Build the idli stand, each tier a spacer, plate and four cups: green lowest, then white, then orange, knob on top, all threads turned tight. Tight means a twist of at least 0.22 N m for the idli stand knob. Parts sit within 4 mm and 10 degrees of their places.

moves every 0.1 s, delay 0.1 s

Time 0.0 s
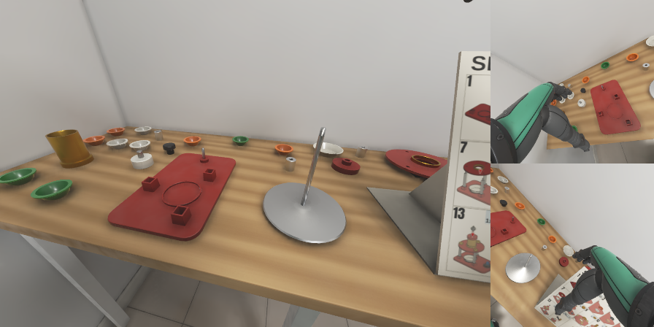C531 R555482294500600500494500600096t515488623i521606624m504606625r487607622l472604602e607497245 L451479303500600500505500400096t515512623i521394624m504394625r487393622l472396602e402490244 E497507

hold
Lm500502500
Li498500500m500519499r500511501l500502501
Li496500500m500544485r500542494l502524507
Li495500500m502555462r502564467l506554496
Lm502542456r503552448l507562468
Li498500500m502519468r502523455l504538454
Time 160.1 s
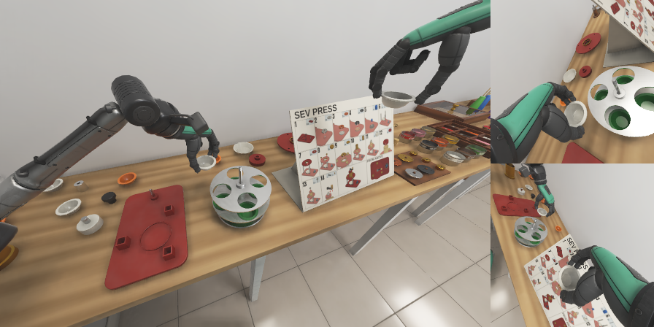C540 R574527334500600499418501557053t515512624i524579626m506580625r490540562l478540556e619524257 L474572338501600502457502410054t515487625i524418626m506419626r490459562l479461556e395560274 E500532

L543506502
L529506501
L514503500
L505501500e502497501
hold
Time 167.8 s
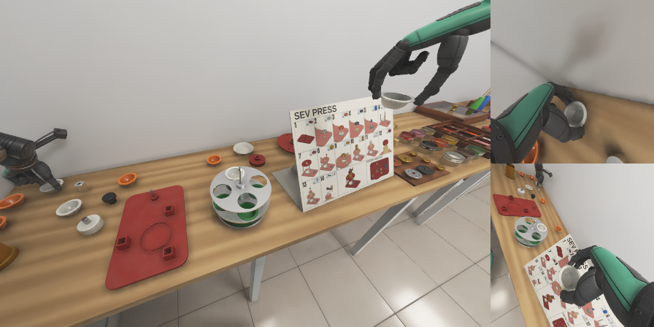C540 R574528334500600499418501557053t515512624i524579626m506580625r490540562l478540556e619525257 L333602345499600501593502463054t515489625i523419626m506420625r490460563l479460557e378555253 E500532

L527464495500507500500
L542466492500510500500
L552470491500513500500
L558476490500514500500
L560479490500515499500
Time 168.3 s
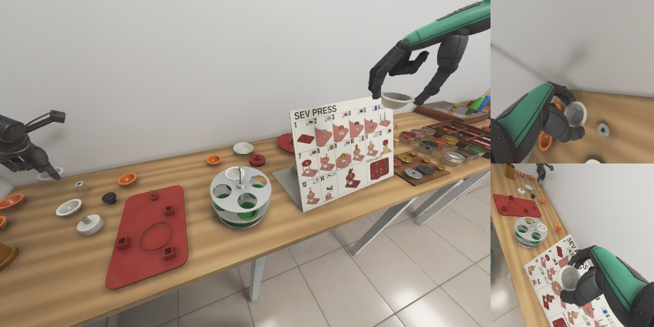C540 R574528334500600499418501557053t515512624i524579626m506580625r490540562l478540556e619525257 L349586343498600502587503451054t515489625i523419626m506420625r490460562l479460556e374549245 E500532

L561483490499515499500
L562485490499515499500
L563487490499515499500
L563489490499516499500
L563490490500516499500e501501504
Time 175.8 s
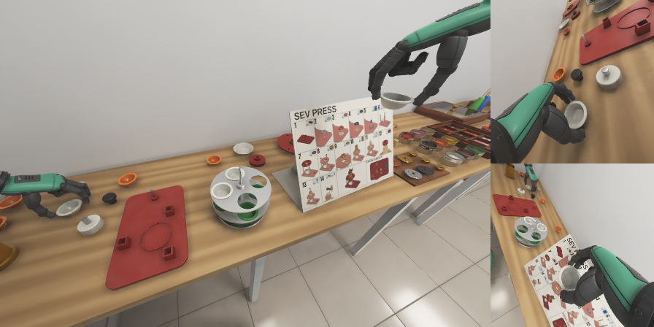C540 R574528334500600499418500557053t515512624i524579626m506580625r490540562l478540556e619525257 L366604324500600501428501430065t515493624i524413625m506413625r490460566l478461559e371539232 E500532

L500500500500501500500t500496501i500504501m500503500
L500499500500502500500t500494501i500506501m500508500
L500499500500502500500t500494500i500506500m500507500
Li500504500m500505500
Lt500502500i500505500m501500500
Lt500498500i500501500m500502499
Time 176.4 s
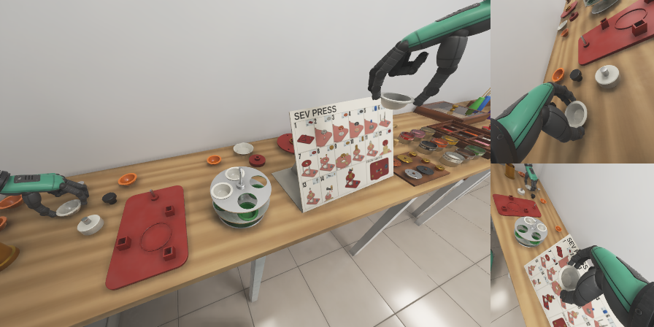C540 R574528334500600499418500557053t515512624i524579626m506580625r490540562l478540556e619525257 L366604324500600501427501432054t515489624i524419625m506419626r490460566l478461559e371539232 E500532

Lt500497500r500500498l501500498
L500498500t500495500
L501488499m500502500r500500497l500500498
L504476499i500501500l500500498
L516465498500504500500i500502500
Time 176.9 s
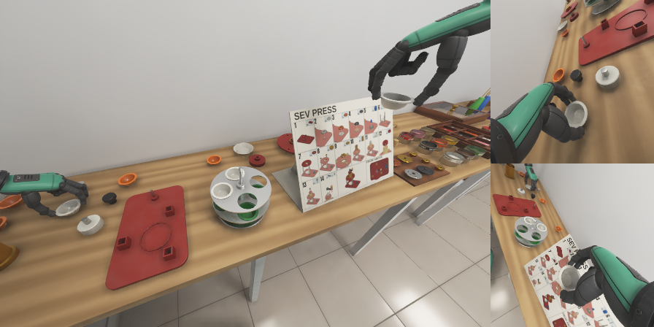C540 R574528334500600499418501557053t515512624i524579626m506580625r490540562l478540556e619525257 L366602324500600501427501432054t515489625i524420626m506420625r490460564l479461558e371539232 E500532

L531460496500509499500
L546461493500514499500
L555466491500516500500
L561472490500517500500
L563476490499517499500
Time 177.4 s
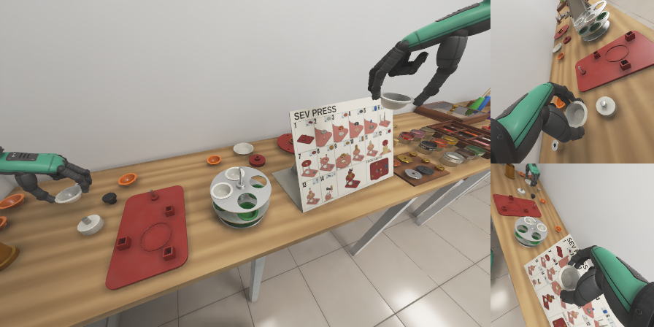C540 R574528334500600499418501557053t515512624i524579626m506580625r490540562l478540556e619525257 L383584321500600502416501446053t515489625i524420626m506420625r490460562l479461556e371533228 E500532

L564480490499517499500
L565483490500517499500
L566485490500517499500
L567487490500517499500
L567489492500517499500
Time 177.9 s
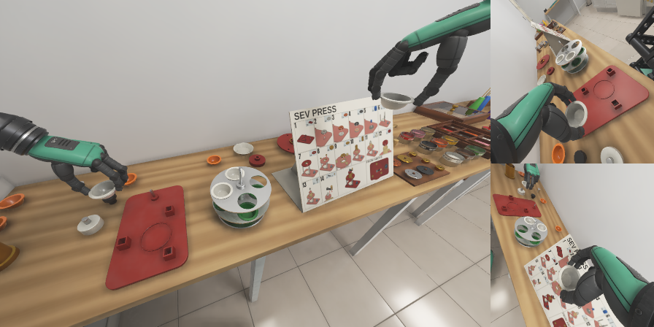C540 R574528334500600499418501557053t515512624i524579626m506580625r490540562l478540556e619525257 L417574316501600501404501473053t515489625i524420626m506420625r490460562l479461556e371537233 E500532

L567491493500517499500e513530543
L567494494500517499500e519528548
L567495495500517500500e525525551
L568497496500516500500e532522553
L568500498500516499500e538518552
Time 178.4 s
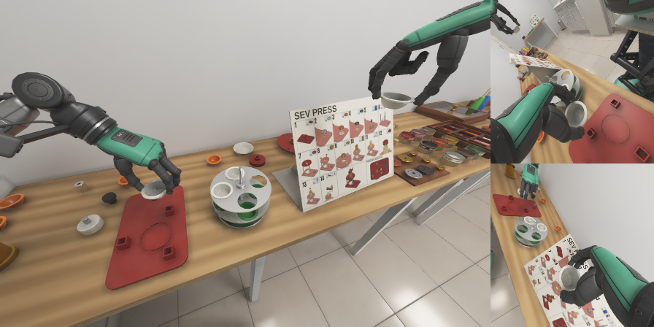C540 R574528334500600499418501557053t515512624i524579626m506580625r490540562l478540556e619525257 L451570312501600500400501504053t515489625i524420626m506420625r490460562l479461556e379552256 E500532

L568503500500516499500e544515550
L567506502500516499500e548511546
L563508504500515499500
L556510506500514499500
L543510506500511499500
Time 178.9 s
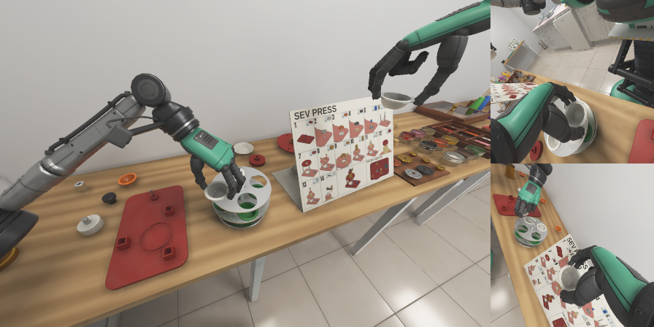C540 R574528334500600499418501557053t515512624i524579626m506580625r490540562l478540556e619525257 L486572313501600499405501532053t515489625i524420626m506420625r490460562l479461556e402559281 E500532

L529509505501507499500
L514505503501504499500
hold
hold
hold
